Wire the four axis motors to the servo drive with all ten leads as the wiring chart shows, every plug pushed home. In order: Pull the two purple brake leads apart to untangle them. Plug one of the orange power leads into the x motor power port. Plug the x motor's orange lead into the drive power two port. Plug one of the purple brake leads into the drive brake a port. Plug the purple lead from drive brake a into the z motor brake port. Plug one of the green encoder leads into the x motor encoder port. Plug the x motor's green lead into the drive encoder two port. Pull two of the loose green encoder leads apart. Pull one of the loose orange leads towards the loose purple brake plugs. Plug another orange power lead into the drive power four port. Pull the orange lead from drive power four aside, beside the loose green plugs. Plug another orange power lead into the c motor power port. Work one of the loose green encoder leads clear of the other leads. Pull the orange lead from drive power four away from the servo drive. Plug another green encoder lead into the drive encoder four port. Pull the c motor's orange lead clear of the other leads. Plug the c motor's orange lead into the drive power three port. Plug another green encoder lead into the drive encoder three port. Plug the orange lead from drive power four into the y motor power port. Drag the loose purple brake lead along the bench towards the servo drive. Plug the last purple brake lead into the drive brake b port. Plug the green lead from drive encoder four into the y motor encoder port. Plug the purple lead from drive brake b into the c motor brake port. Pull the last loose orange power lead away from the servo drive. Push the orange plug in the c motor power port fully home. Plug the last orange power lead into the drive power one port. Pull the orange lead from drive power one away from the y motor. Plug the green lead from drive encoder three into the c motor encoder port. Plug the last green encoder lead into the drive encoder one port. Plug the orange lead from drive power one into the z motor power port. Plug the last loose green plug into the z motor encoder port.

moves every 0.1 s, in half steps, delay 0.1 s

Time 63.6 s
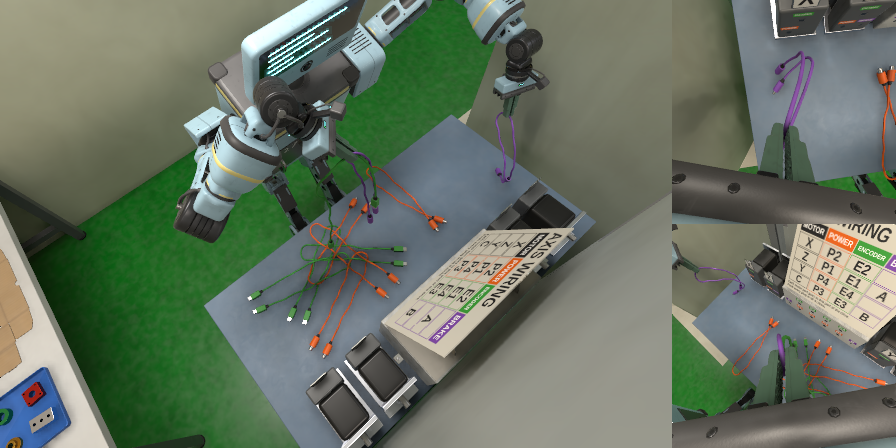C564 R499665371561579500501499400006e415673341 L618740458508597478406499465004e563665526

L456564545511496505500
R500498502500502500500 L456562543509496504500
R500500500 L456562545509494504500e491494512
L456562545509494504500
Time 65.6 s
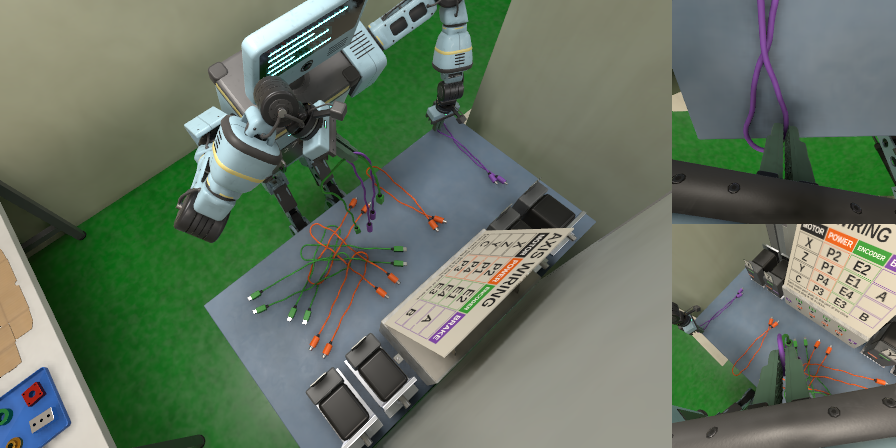C564 R499665371561579500501499400006e416673341 L579797496496600507409499458004e569672522

hold
hold
hold
hold
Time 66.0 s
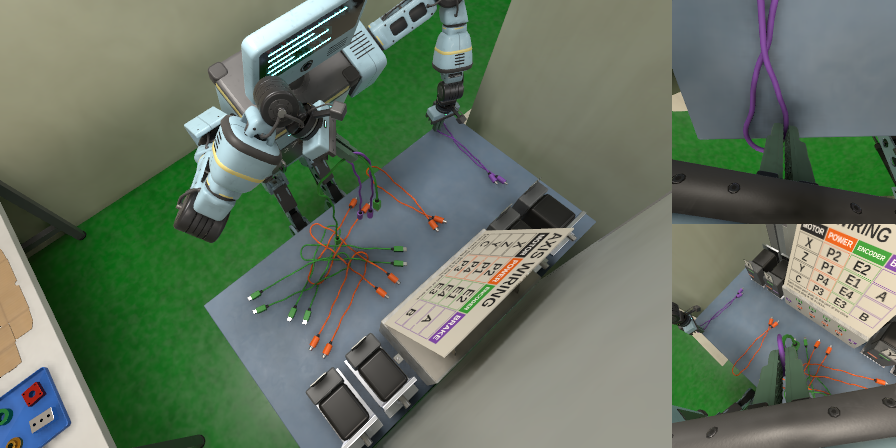C564 R499665371561579500501499400006e416673341 L579797496496600507409499458004e569672522

hold
hold
hold
hold
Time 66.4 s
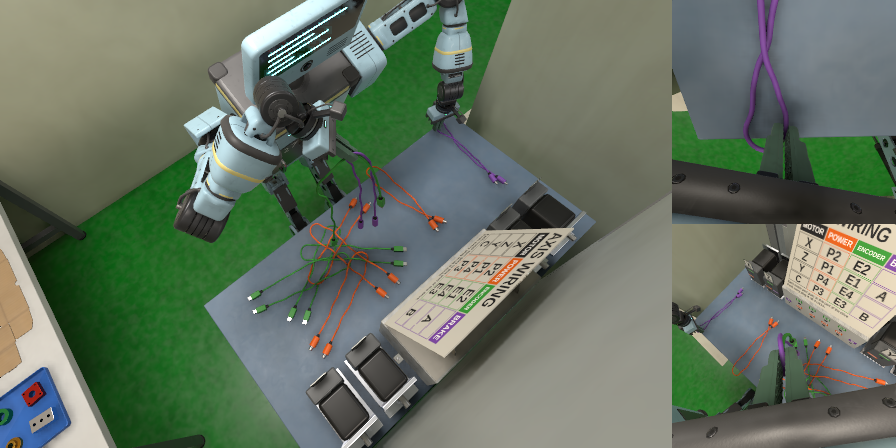C564 R499665371561579500501499400006e416673341 L579797496496600507409499458004e569672522

hold
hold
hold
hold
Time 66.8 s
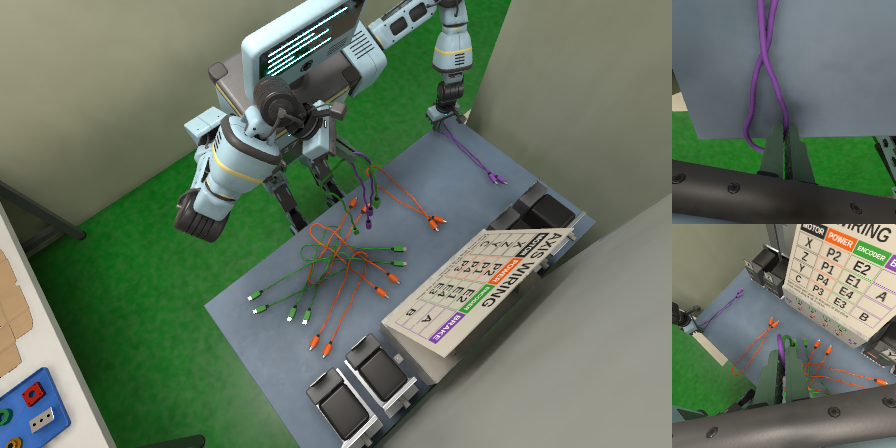C564 R499665371561579500501499400006e416673341 L579797496496600507409499458004e569672522

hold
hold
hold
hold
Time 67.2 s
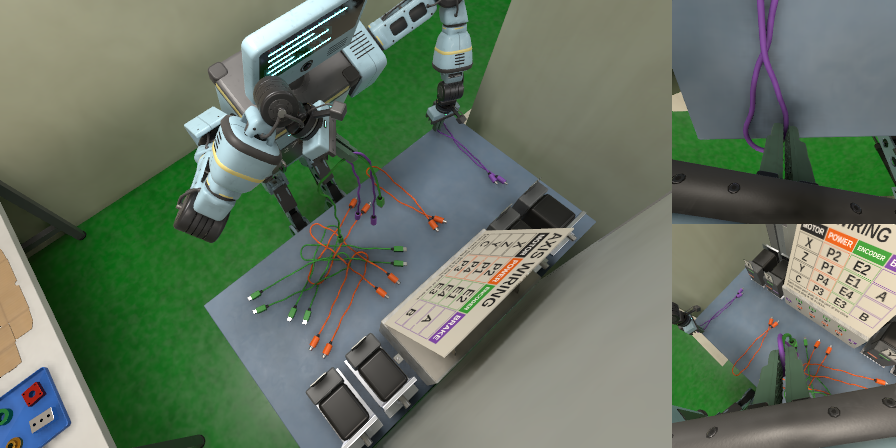C564 R499665371561579500501499400006e416673341 L579797496496600507409499458004e569672522

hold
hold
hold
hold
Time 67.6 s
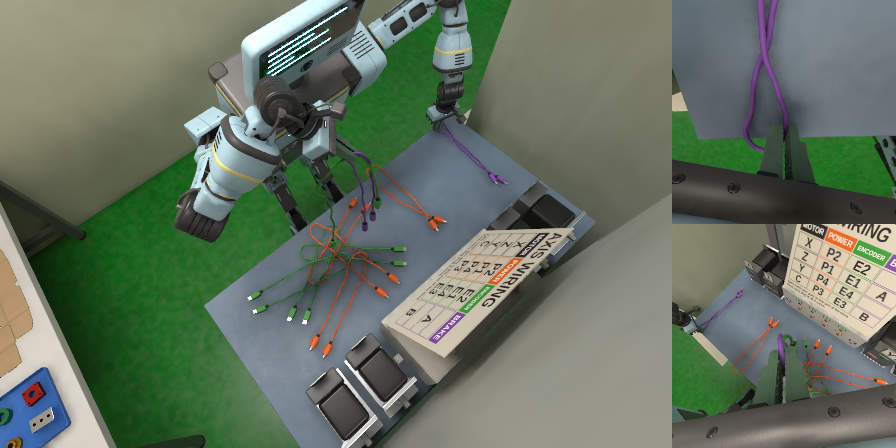C564 R499665371561579500501499400006e416673341 L579797496496600507409499458004e569672522

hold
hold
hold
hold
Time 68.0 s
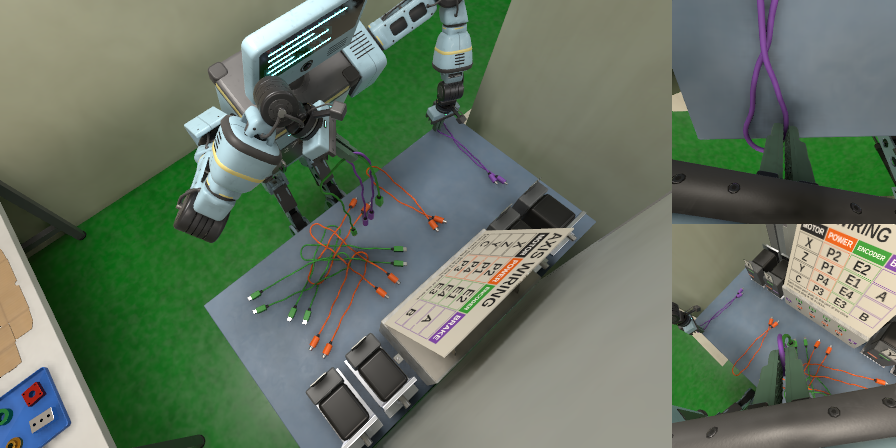C564 R499665371561579500501499400006e416673341 L579797496496600507409499458004e569672522

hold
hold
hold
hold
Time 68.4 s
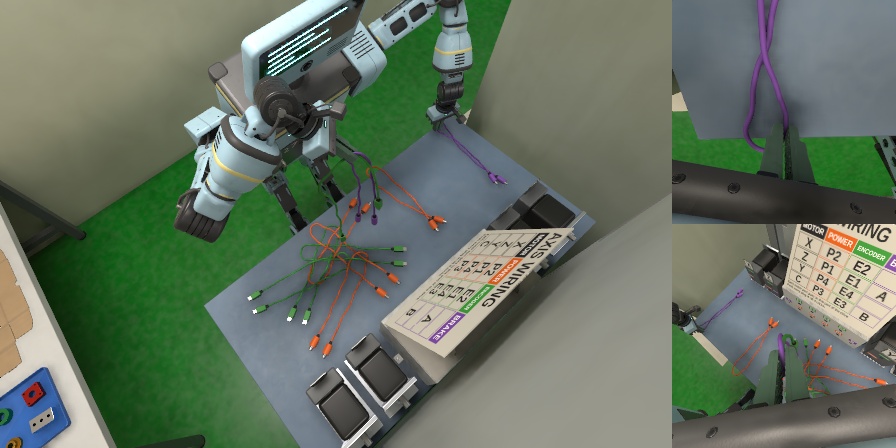C564 R499665371561579500501499400006e416673341 L579797496496600507409499458004e569672522

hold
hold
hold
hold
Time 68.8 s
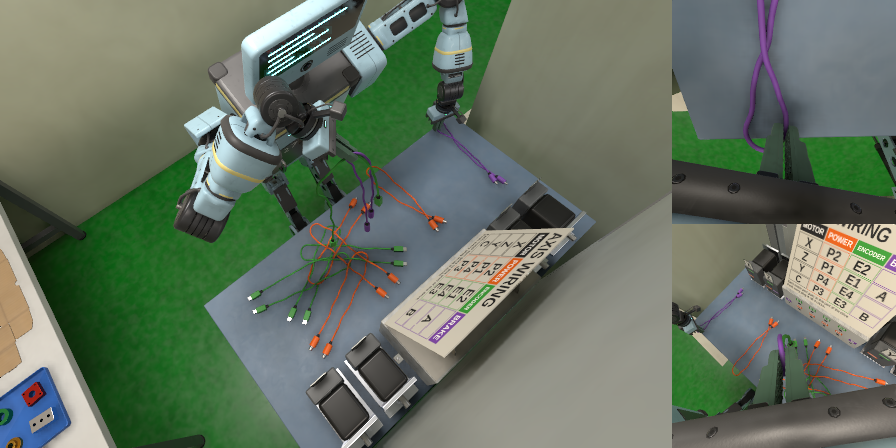C564 R499665371561579500501499400006e416673341 L579797496496600507409499458004e569672522

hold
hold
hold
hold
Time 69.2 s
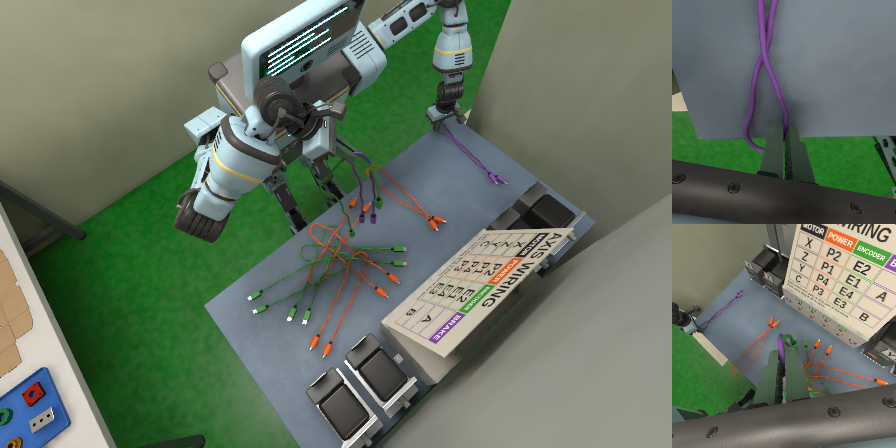C564 R499665371561579500501499400006e416673341 L579797496496600507409499458004e569672522

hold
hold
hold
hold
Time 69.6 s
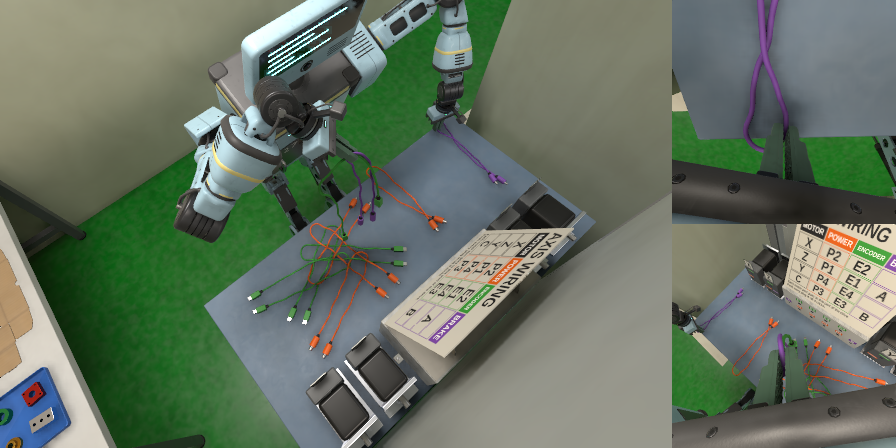C564 R499665371561579500501499400006e416673341 L579797496496600507409499458004e569672522

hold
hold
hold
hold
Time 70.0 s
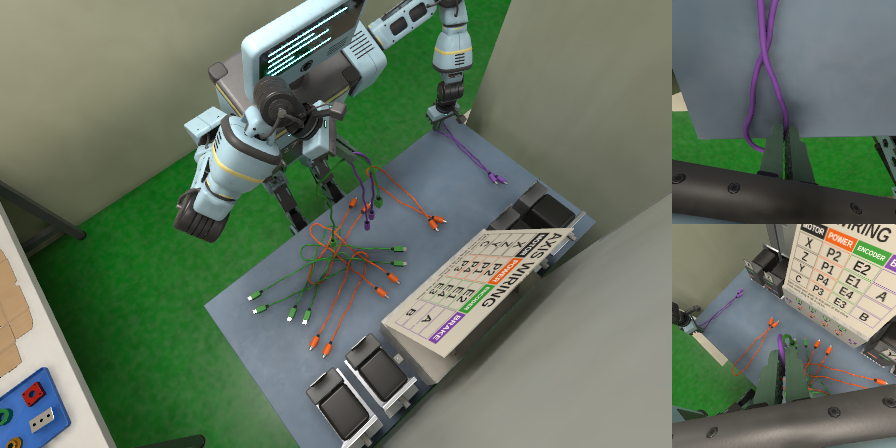C564 R499665371561579500501499400006e416673341 L579797496496600507409499458004e569672522

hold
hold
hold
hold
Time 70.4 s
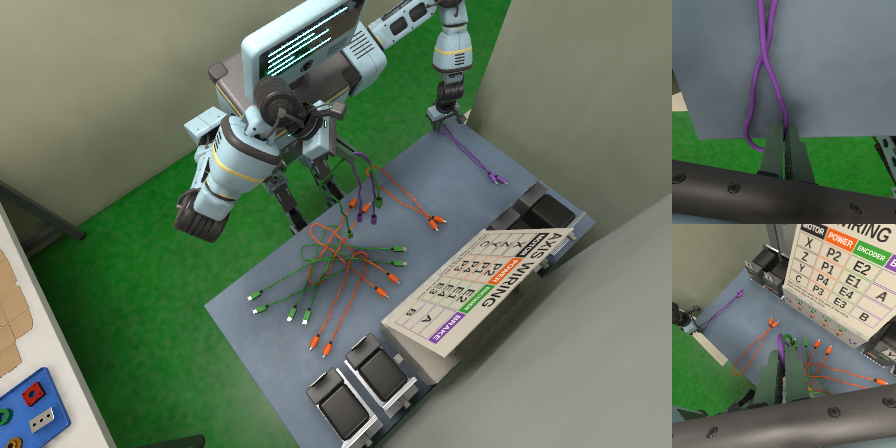C564 R499665371561579500501499400006e416673341 L579797496496600507409499458004e569672522

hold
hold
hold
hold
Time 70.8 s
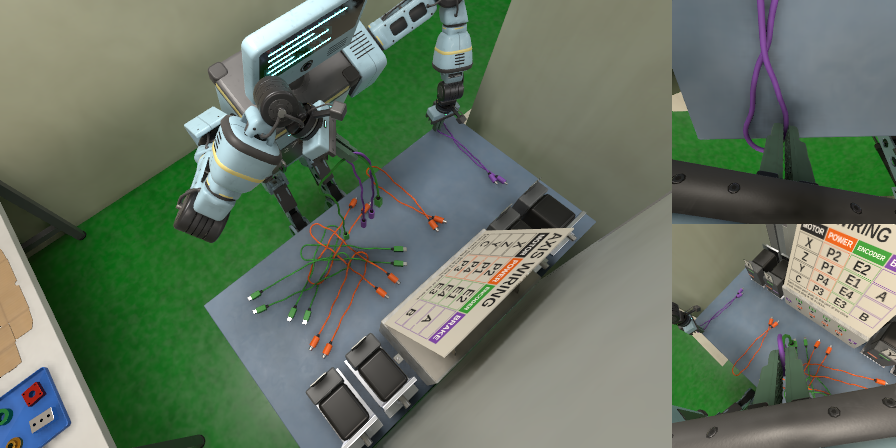C564 R499665371561579500501499400006e416673341 L579797496496600507409499458004e569672522

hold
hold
L500500500502500500526
hold
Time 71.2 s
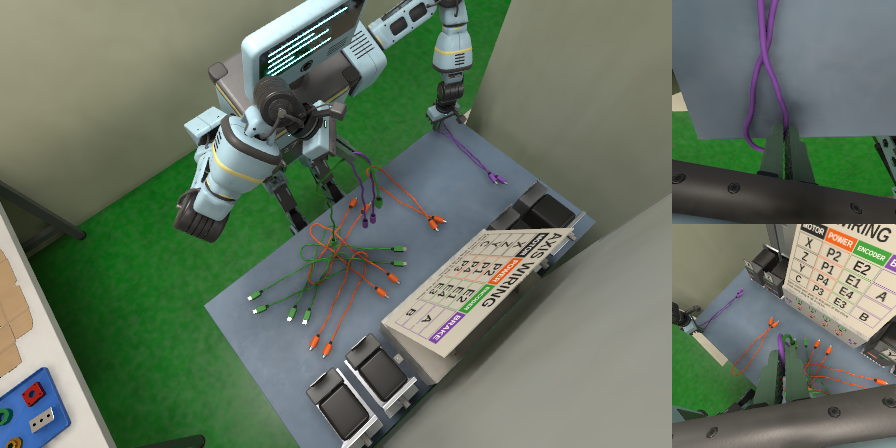C564 R499665371561579500501499400006e416673341 L579797496496600507409499458004e569672522

L500500500500500500500
hold
hold
hold
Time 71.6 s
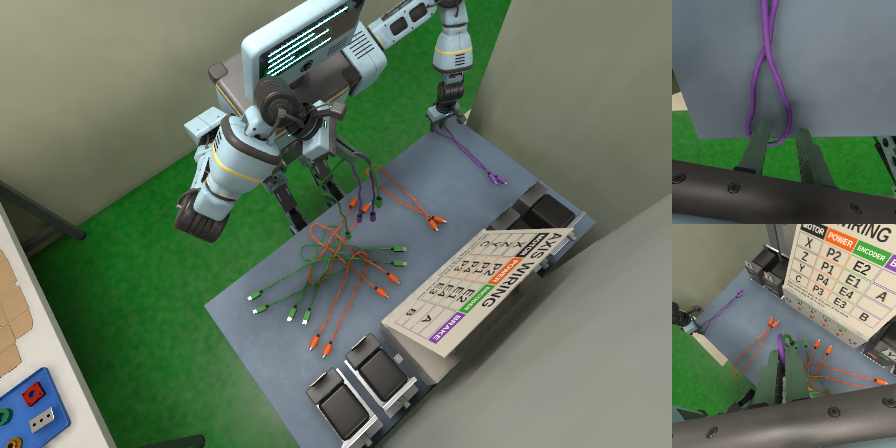C564 R499665371561579500501499400006e416673341 L579797496496600508409499458030e569672522

hold
L500496500
L500494498
L501482496
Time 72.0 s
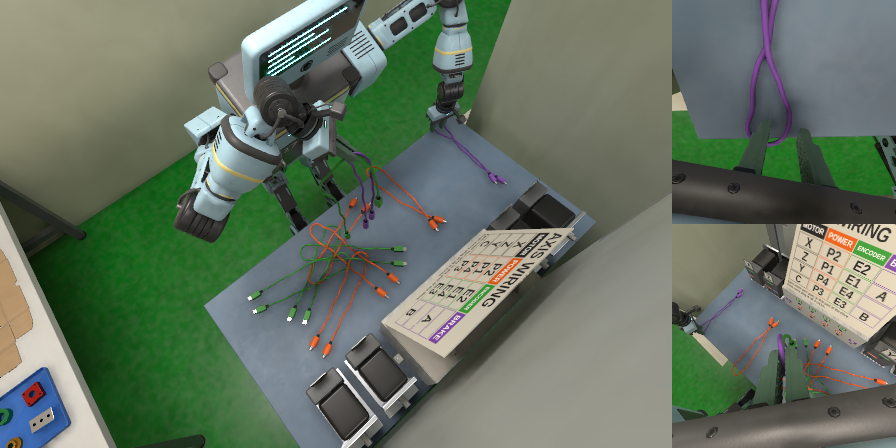C564 R499665371561579500501499400006e416673341 L579797496496600508409499458030e569672522

L502468492
L503456486498500500500
L503448478496500499500
L503442462493500496500e472464505
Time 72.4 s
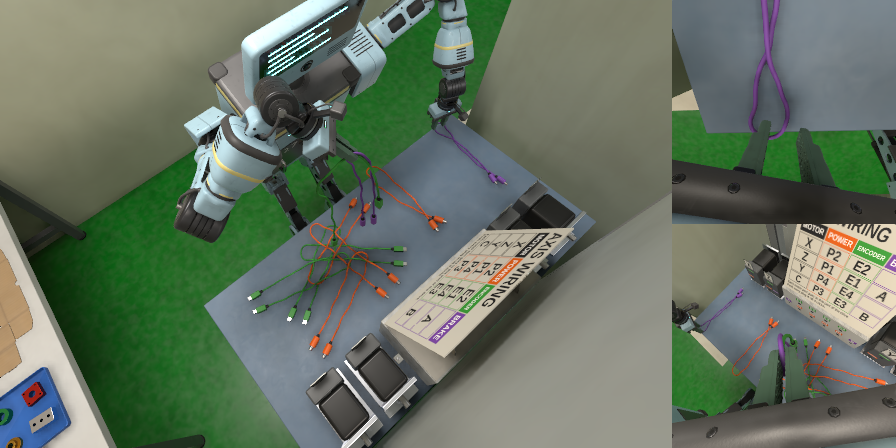C564 R499665371561579500501499400006e416673341 L580789493496600507409499458030e564666524

L506440444487500495500e472466503
L506440434483500492500
L507442430482500491500
L504454441483500494500
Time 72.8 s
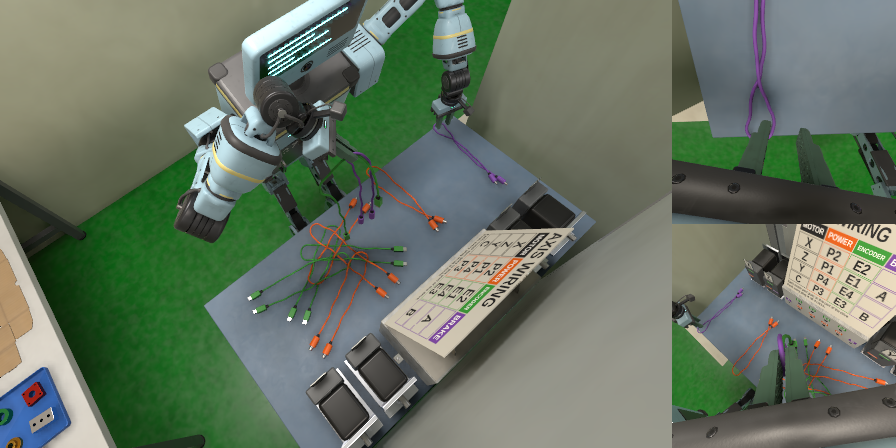C564 R499665370561579500501500400006e416673341 L581776481502600497409500458030e558659525

L504468460487500495500
L501482478
L500492492
L500498498
